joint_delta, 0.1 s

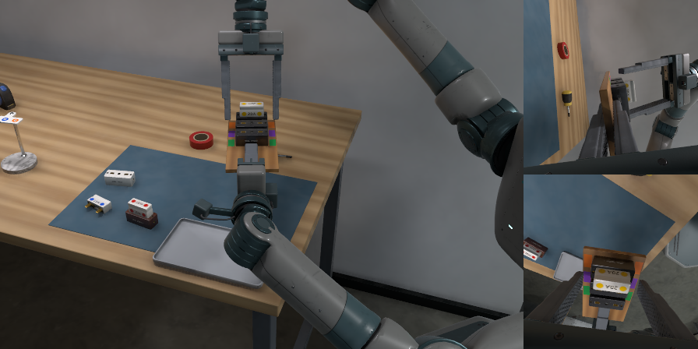R joints -23 125 35 90 141 -81 129, 562 -399 209, 14 39 -91, -94 34 0, 87. L joints 73 -5 -53 64 128 -58 29, 595 -314 172, -35 -94 -1, 0 -1 100, 9. Torso joints 447. Camera 909 549 761, -30 -76 -57, -93 36 0

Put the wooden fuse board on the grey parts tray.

R474636488490429435550500 L498499503500502502498491
